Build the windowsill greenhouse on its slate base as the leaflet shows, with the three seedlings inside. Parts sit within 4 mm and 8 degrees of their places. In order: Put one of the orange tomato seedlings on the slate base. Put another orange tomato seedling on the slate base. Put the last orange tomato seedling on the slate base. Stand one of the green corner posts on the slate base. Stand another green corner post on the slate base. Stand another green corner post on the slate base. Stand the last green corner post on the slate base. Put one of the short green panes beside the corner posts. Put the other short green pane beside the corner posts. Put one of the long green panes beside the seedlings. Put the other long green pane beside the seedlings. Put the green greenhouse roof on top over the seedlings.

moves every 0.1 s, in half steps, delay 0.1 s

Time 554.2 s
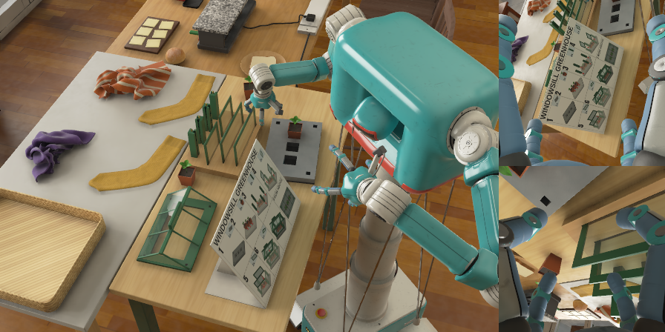C547 R499849642502595532401498510080t500453623i546500623m500546623r454500623e561811656 L546762484469551580589486543126t500573623i573500623m500427623r427500623e623761412

R398476499503496499500
R401472512502494501500
R416468538500494500500
R438466563500494500500
R471468586502494501500
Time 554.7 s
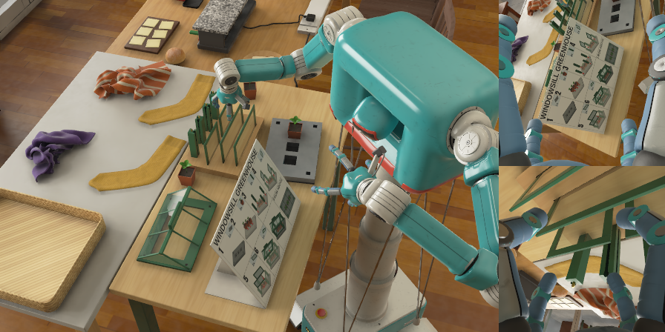C547 R471843644501594533400499505080t500453623i546500623m500546623r454500623e536807655 L546762484469551580589486543126t500573623i573500623m500427623r427500623e623761412

R502472597502494501500
R526474600502494501500
R538478598502494501500
R544480597502496501500
R547484596503496499500
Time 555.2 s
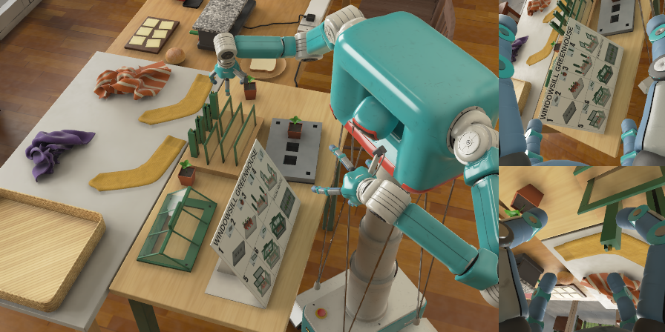C547 R472836670499594534400499499080t500453623i546500623m500546623r454500623e541798667 L546762484469551580589486543126t500573623i573500623m500427623r427500623e623761412

R546496594503494499500
R546512594
R542536584500496500500
R535558573502496501500
R524580552503496499500
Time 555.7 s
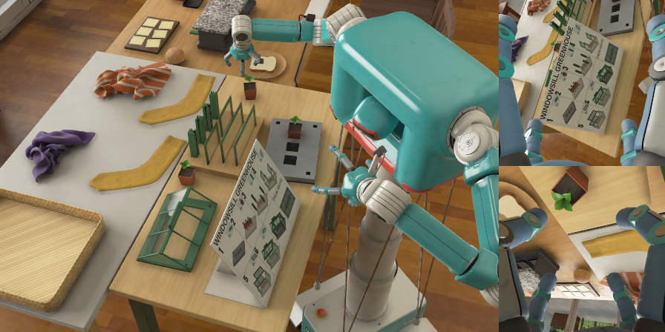C547 R484838695498594534400500495080t500453623i546500623m500546623r454500623e557792676 L546762484469551580589486543126t500573623i573500623m500427623r427500623e623761412

R515588533
R508576514500498500500
R504554505502498501500
R502528501
hold
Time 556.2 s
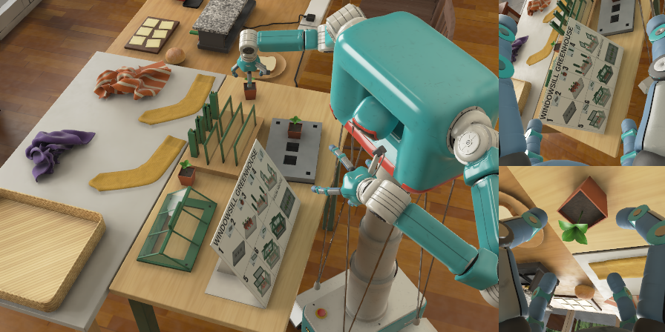C547 R488859704497593536400500492080t500453623i546500623m500546623r454500623e560797672 L546762484469551580589486543126t500573623i573500623m500427623r427500623e623761412

hold
hold
hold
R503512511t500504500i496500500m500496500r504500500
R503528523t500505500m500495500r505500500
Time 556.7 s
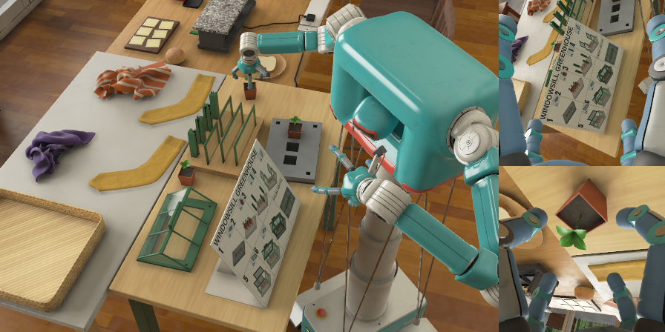C547 R488860704497593536400500492080t500453623i546500623m500546623r454500623e560797672 L546762484469551580589486543126t500573623i573500623m500427623r427500623e623761412

R502544527i495500500
R503554525t500505500i495500500m500495500r505500500
R504554516t500505500i495500500m500495500r505500500
R501550505t500505500i495500500m500495500r505500500
R500542500t500505500i495500500m500495500r505500500
